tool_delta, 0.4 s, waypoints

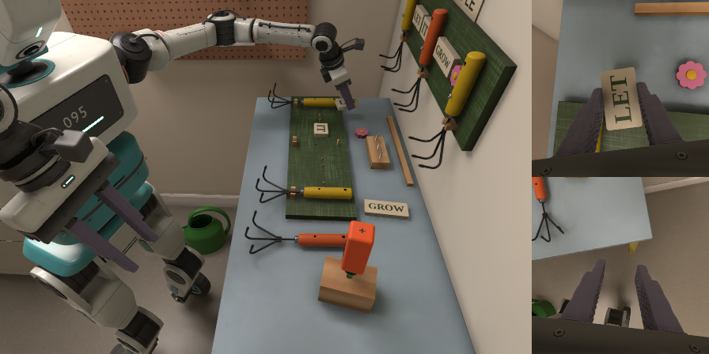R -209 411 261, 34 94 -4, -39 10 -92, 40. L 249 615 946, 41 90 15, 14 10 -98, 42. Base. Camera 1545, -3 71 70, 100 5 0

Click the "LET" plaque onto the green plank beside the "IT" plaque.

R500500500 L490499490501504534490 B500500500
